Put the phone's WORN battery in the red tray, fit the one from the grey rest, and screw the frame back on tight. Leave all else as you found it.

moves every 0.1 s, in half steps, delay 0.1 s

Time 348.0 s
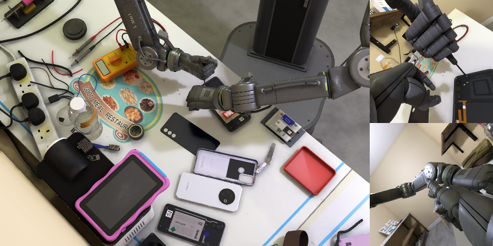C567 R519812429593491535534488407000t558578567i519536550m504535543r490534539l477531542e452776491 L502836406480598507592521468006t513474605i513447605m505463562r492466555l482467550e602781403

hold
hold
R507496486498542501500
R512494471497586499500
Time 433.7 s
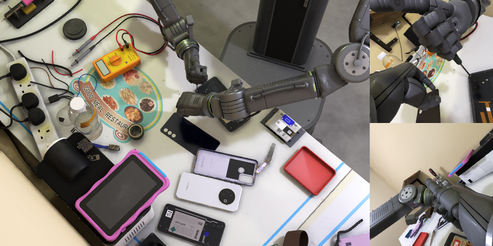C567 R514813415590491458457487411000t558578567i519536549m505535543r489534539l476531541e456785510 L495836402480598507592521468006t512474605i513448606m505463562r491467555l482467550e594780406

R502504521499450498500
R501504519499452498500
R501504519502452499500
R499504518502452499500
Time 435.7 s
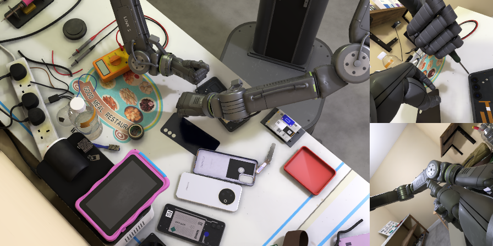C567 R514812424595490530529487405000t558578567i519536549m505535543r489534539l476531541e452776490 L495836401480598507592521468006t512474605i513448606m505463562r491467555l482467550e594780406

R509494464499618498500
R503498462502628499500e526550615
R497502462504628500500
R491504463504628500500
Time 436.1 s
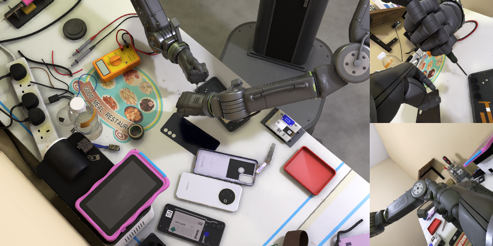C567 R514810415591488461459485410000t558578567i519536549m505535543r489534539l476531541e456784509 L495836402480598507592521468006t512474605i513448606m505463562r491467555l482467550e594780406

R480504467504628500500
R469506472504630498500e680640568
R459508480506632498500e700626527
R456508484506634498500e707608482
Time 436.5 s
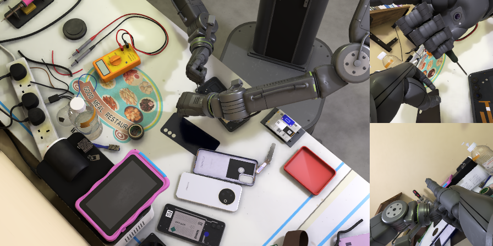C567 R508810407540488409409486461000t558578567i519536549m505535543r489534539l476531541e482807521 L495836402480598507592521468006t512474605i513448606m505463562r491467555l482467550e594780406

R455508491506634498500e709584445
R459508495504626498500e690558416
R475506502503590497500e632532427
R490506502501548497500e569514454
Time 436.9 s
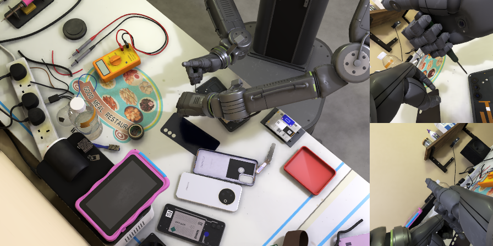C567 R498812406472490405405487530000t558578567i519536549m505535543r489534539l476531541e513818511 L495836402480598507592521468006t512474605i513448606m505463562r491467555l482467550e594780406

R497504503
R499504503
R499502503500502500500
R501502502
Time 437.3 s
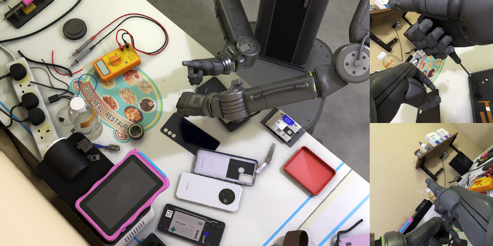C567 R498813406464490407408487537000t558578567i519536549m505535543r489534539l476531541e516819509 L495836402480598507592521468006t512474605i513448606m505463562r491467555l482467550e594780406

R503502501
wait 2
R501504502
R502506504
R505506502500490500500
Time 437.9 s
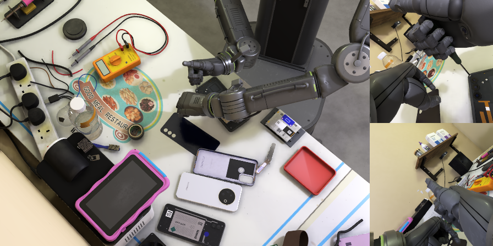C567 R498813406464490407408487537000t558578567i520536549m505535543r489534539l476531541e516819509 L495836402480598507592521468006t512474605i513448606m505463562r491467555l482467550e594780406

R508504503500480500500
R512504502497470499500
R514504503497462499500
R519504503497452499500
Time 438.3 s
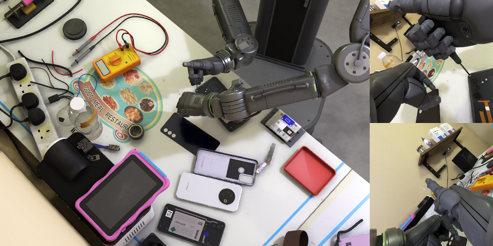C567 R499813406475491404404487526000t558578567i520536549m505535543r489534539l476531541e511818513 L495836402480598507592521468006t512474605i513448606m505463562r491467555l482467550e594780406

R521504504498444501500
R525504507498434501500
R526504511500428500500
R528504514499422498500e369442524
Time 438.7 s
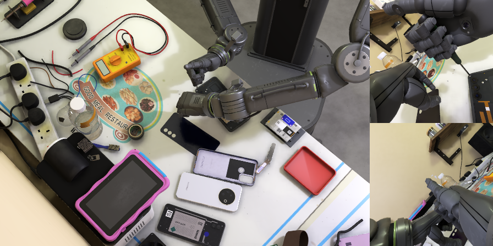C567 R504813406508491401401487493000t558578567i520536549m505535543r489534539l476531541e496813520 L495836402480598507592521468006t512474605i513448606m505463562r491467555l482467550e594780406

R527504517497418499500
R526504520497416499500
R525504522500414500500
R521506524500416500500
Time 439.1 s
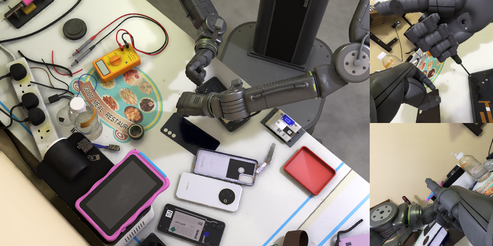C567 R510813409553490416415486449000t558578567i520536549m505535543r489534538l476531541e474801520 L495836402480598507592521468006t512474605i513448606m505463562r491467555l482467550e594780406

R516506523502420499500
R512506523502428499500
R509506522502434499500
R507506521500442500500
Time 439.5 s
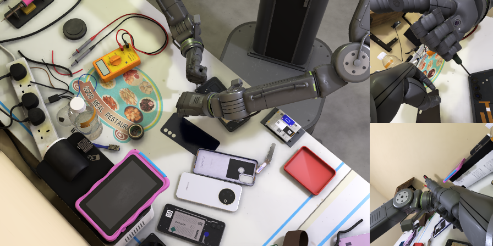C567 R513813413584491447446486417000t558578567i520536549m505535543r489534538l476531541e458787512 L495836402480598507592521468006t512474605i513448606m505463562r491467555l482467550e594780406

R504506520500446500500
R501504519499450498500
R501504519501452497500
R500504520501452497500
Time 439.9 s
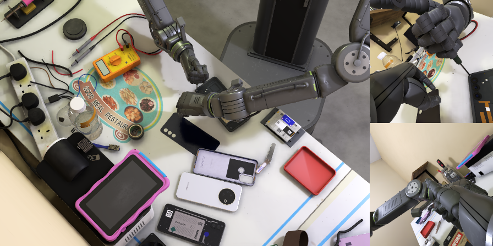C567 R515813417596491475474486404000t558578567i520536549m505535543r489534539l476531541e453781505 L495836402480598507592521468006t512474605i513448606m505463562r491467555l482467550e594780406

R499506518501452497500
R499506518500450500500
R497506519500452500500
R496506517502452499500
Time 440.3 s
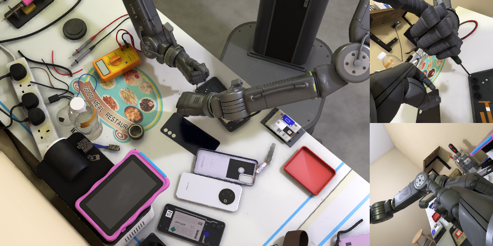C567 R515813421600491502501487401000t558578567i520536549m505535543r489534539l476531541e452778497 L495836402480598507592521468006t512474605i513448606m505463562r491467555l482467550e594780406

R494504518502452499500
R495504515502456499500
R495504513502464499500
R498500510501478497500
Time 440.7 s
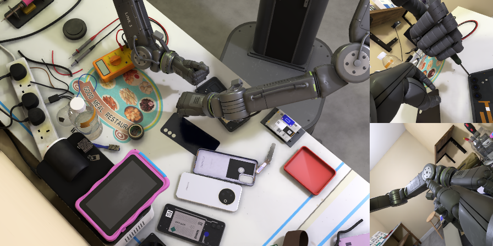C567 R514813425596492528527487405000t558578567i520536549m505535543r489534539l476531541e452777490 L495836402480598507592521468006t512474605i513448606m505463562r491467555l482467550e594780406

R500496506501488497500
R502492504
R503490501
R503490501
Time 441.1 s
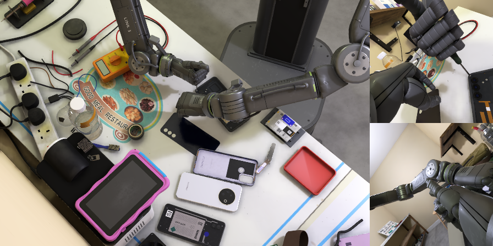C567 R513813426593491535534487407000t558578567i520536549m505535543r489534539l476531541e453777489 L495836402480598507592521468006t512474605i513448606m505463562r491467555l482467550e594780406

hold
hold
hold
R507498486500544500500
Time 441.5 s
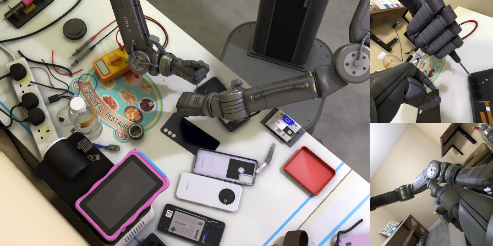C567 R513812425593490535534487407000t558578567i519536549m505535543r489534539l476531541e452777489 L495836402480598507592521468006t512474605i513448606m505463562r491467555l482467550e594780406

R513494473497586499500
R509494464500618500500
R503496462502626499500e526548613
R496502460504628500500e560582612
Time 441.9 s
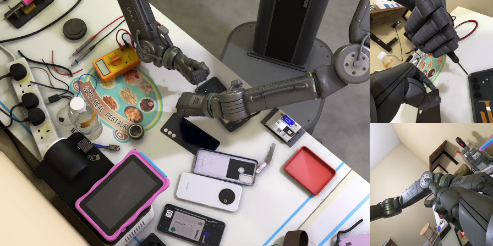C567 R514811419599489488486485402000t558578567i519536549m505535543r489534539l476531541e453780505 L495836402480598507592521468006t512474605i513448606m505463562r491467555l482467550e594780406

R490504461504628500500e603616606
R480504467504628500500e646638595
R469506472504630498500e680640568
R461508479506634498500e703630528
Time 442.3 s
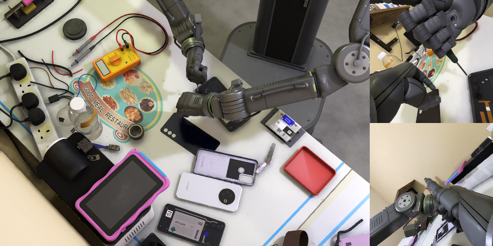C567 R511810410565488425424485437000t558578567i520536549m505535543r489534539l476531541e474801520 L495836402480598507592521468006t512474605i513448606m505463562r491467555l482467550e594780406

R456508484506634498500
R455508491506634498500
R457508496504626498500
R474506500503590497500
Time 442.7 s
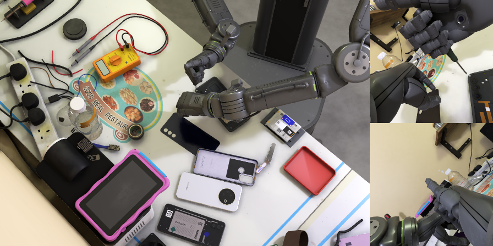C567 R501811406493489401401486508000t558578567i519536549m505535543r489534539l476531541e508817514 L495836402480598507592521468006t512474605i513448606m505463562r491467555l482467550e594780406

R490506502501548497500
hold
R499504503
R501502502
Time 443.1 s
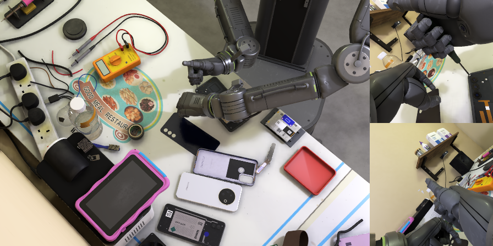C567 R498813406464490407408487537000t558578567i519536549m505535543r489534539l476531541e517819509 L495836402480598507592521468006t512474605i513448606m505463562r491467555l482467550e594780406

R501504502
hold
hold
hold
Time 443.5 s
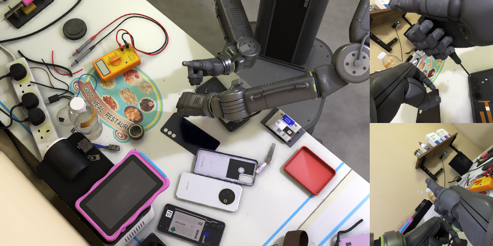C567 R498813406464490407408487537000t558578567i520536549m505535543r489534539l476531541e517819509 L495836402480598507592521468006t512474605i513448606m505463562r491467555l482467550e594780406

R501496502
R501494502
R501492502
hold
R501494502
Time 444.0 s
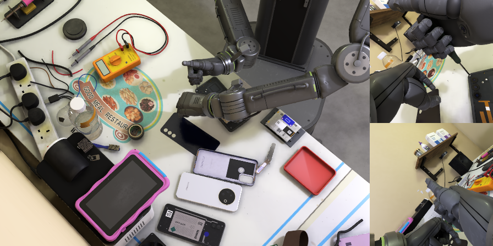C567 R497812406464490407408487537000t558578567i519536549m505535543r489534539l476531541e517819509 L495836402480598507592521468006t512474605i513448606m505463562r491467555l482467550e594780406

hold
R501500502
hold
R501504502
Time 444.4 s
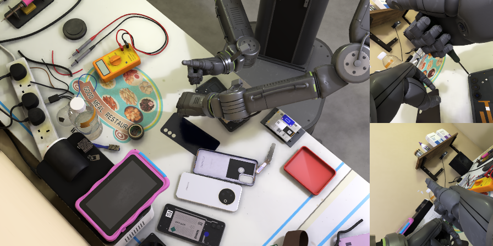C567 R497812406464490407408487537000t558578567i519536549m505535543r489534539l476531541e517819509 L495836402480598507592521468006t512474605i513448606m505463562r491467555l482467550e594780406

hold
R501504502
hold
R503502501
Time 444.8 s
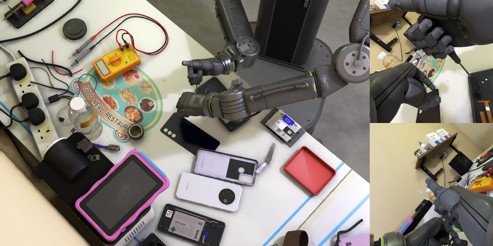C567 R497813406464490407408487537000t558578567i519536549m505535543r489534539l476531541e517819509 L495836402480598507592521468006t512474605i513448606m505463562r491467555l482467550e594780406

hold
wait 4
R503502503
R503504503
R505504502500492500500e498498510
